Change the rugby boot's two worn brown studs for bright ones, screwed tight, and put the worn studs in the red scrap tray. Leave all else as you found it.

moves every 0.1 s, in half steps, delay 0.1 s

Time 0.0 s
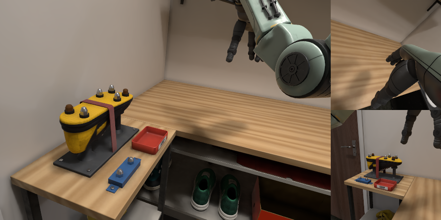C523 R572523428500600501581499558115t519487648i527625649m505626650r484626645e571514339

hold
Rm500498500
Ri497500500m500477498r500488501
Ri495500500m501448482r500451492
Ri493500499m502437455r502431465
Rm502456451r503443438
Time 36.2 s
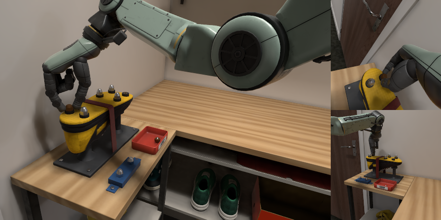C523 R448553367500600500406500465003t515541648i522573650m508554576r486552568e536508324

R500500500500534500500t502493500i498505500m500500502r500498505
R500498500500552500500t503495500i499505500m500499508r500499506
R500498500502566500500t503499500i500501500m500499506r500499506
R500500498502570500500i500499500m500497506r501499506
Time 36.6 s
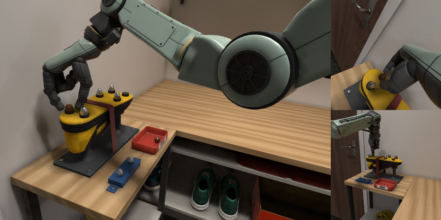C523 R448553367500600499400500490012t517535648i520578650m508553579r486551572e540514319

R499500496500570500500i500498500m500498505r501498505
R500502498500570500500
R500502500502570500500r500499502
R500500500502570498500m500501502
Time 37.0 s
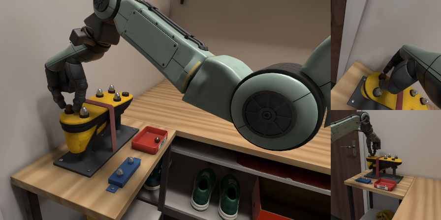C523 R448553367500600499410500543009t519536648i521578650m508550587r487549579e542523309

R498500498500570498500
R498500498502570498500
R498500500502570498500m499501501
R500500500502570498500m499501501
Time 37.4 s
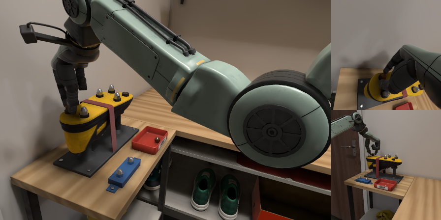C523 R448553367500600499445500584009t519536648i521577650m508551588r487548580e538523302

R500500500502566498500
R502500498502560498500m500501501
R514498498500538498500
R526498496500514498500
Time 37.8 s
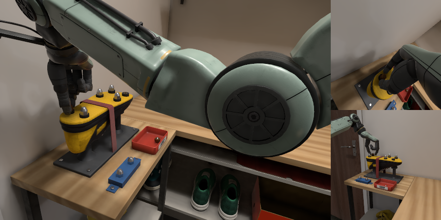C523 R448553367500600500493500600010t519536648i521577650m508552589r487548580e530517300

R516500486
R493498477
R475500479
R467502492
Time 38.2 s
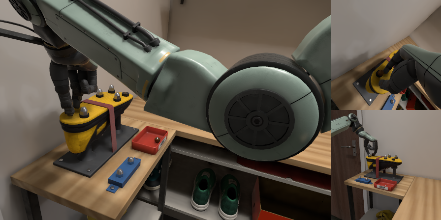C523 R451553364500600500499500600010t519536648i521578650m508552590r487548580e530518298

R467502509i501494499
R475502522t500500501i501492499
R494498529i501493499
R512498531i500499500
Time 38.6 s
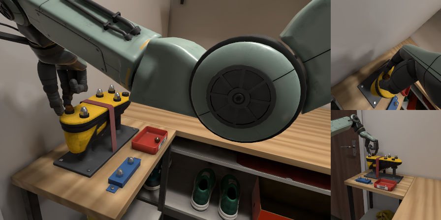C523 R445553366501600500499500600010t519535648i521577650m508553590r487548580e525513300

R525498521i500501500
R533500508t499502499
R533502493t497505498
R526502480t496507498
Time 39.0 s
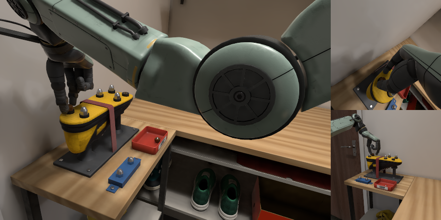C523 R448553370500600500499500600014t522531650i521576650m508553590r487548580e528515302

R508500473t498506498
R490500469t500501500
R473500478t501499501
R467500492
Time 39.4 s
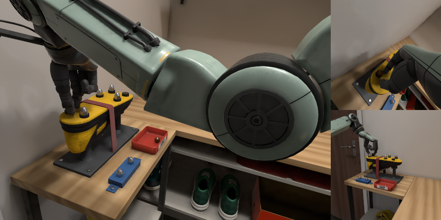C523 R451553365500600500499500600008t519537648i521577650m508553590r487548580e530518298

R467500509
R475502522i501493499
R492500527i500494499
R512498531i500499500
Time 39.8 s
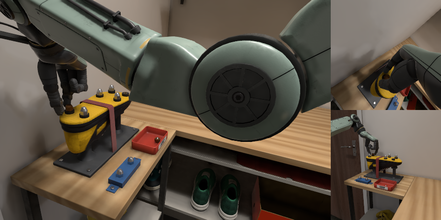C523 R445553366501600500499500600010t519536649i521577650m508553590r487548580e525513300

R527498522i500501500
R535500507
R533500491
R528502480t495507498
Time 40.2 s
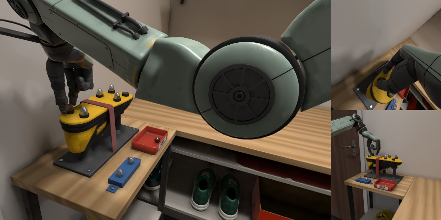C523 R448553370500600500499500600015t523530650i521576650m508553590r487548580e528515302

R516500486t497506498
R503500494t500501499
Rt501499500
Rt501498501
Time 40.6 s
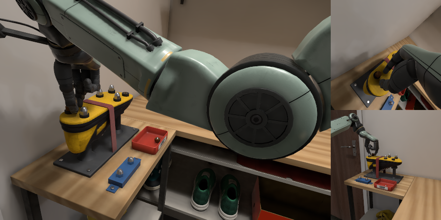C523 R452553367500600500499500600008t518537648i521576650m508553590r487548580e531518300

R500500498
R494500487
R487500476
R475500479
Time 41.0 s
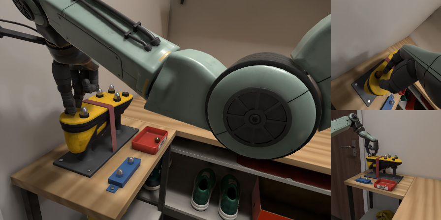C523 R452553366500600500499500600010t519535649i521576650m508553590r487548580e531518299

R467500492i500499500
R465502509i501494499
R475502522i501492499
R494498529i501493499
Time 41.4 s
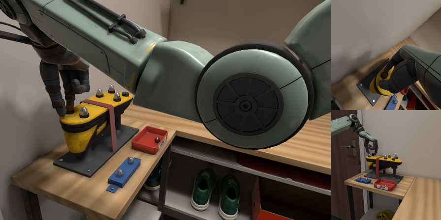C523 R446553365501600500499500600012t519535649i520581651m508553590r487548580e526514299

R513498533i500499500
R527498522
R533500508i499502500
R533502491t496505499
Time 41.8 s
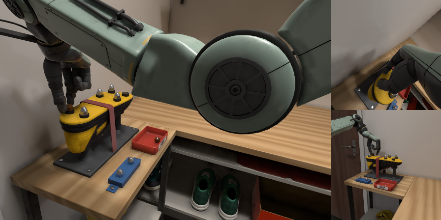C523 R447553370500600500499500600014t523531650i521575650m508553590r487548580e527513302

R526502480t496507498i500501500
R508500473t498506498
R487500467t500501500
R473500478
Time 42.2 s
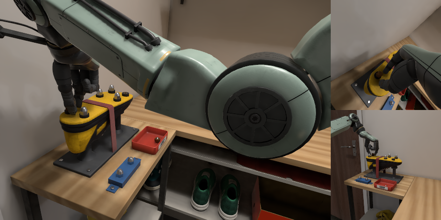C523 R452553366500600500499500600008t519537648i521576650m508553590r487548580e531518299

R467500492t501498501
R467500509i501494499
R475502522i501492499
R494500527i500494499
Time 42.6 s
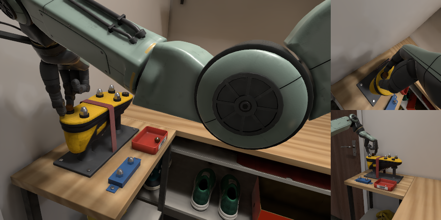C523 R446553365501600500499500600012t519535649i520580651m508553590r487548580e526514299

R512498531i500499500
R527498522i500501500
R533498508
R533500491t497505498i500501500
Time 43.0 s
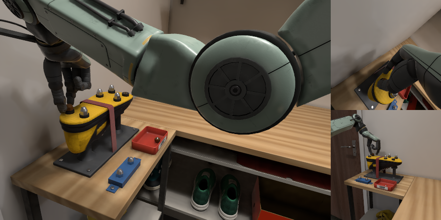C523 R446553370500600500499500600013t522532650i521575650m508553590r487548580e527513302

R526502480t496507498
R508500473
R488500469t500501500
R473500478
